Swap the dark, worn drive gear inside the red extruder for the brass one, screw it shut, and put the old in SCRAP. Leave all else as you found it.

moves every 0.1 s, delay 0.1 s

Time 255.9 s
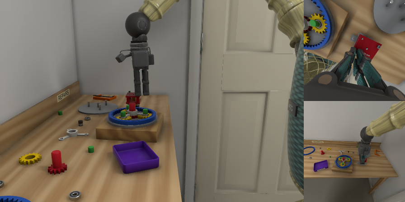C515 R491550477505600499512500599007e575414506

R496500492500560500500e490478455
R495500493500560500500e489479454
R493500494500560500500e488482452
R492500496500560500500e487484450
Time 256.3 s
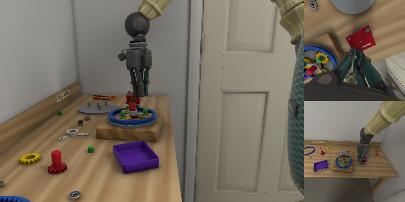C515 R489550474503600495579500561007e571408492

R492500497501560500500e487487449
R491500499501560500500
R492500501501559500500
R492500503501559500500
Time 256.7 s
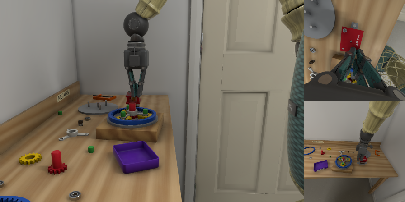C515 R485550473499600494594499466007e564402465

R493500504501560500500e486498447
R494500506501560501500
R496500507501560501500
R497500508501560500500e482509443
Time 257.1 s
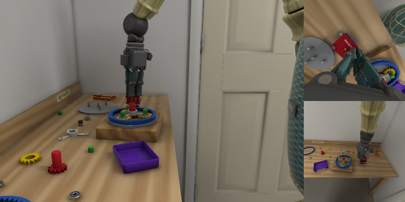C515 R483551476495600497531499405007e558402444

R499500507501555499500e483512446
R499500504501534500500e489509464
R499500501502512500500e495504484
R499500500
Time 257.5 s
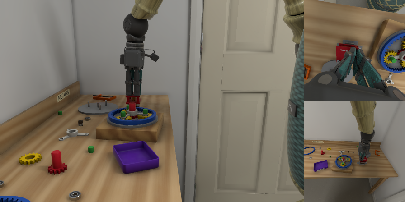C515 R483551478495600501478500402007e553405429

hold
R499500500500498500510
R499499499500491500507
R500500497500480500500
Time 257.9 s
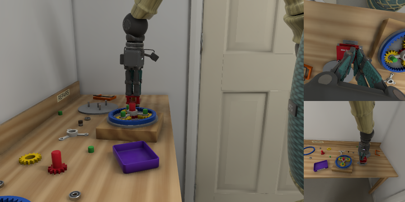C515 R483550478495600501480500402015e553405428

R501500495500463500500
R502499494500448500500
R503500493499441500500e518491557
R504500493499444500500e516495555
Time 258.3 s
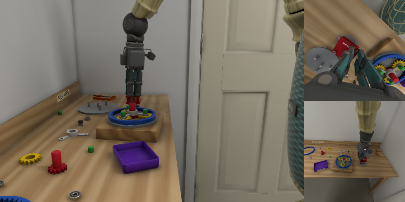C515 R483550476495600498539500408014e557402441

R503500496500465500500e510498534
R501500498500487500500e503500512
hold
hold
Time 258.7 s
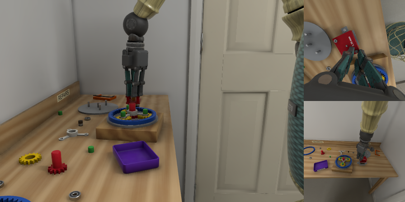C515 R484550474497600496575500434014e562401455

hold
hold
hold
R500500500500500500486
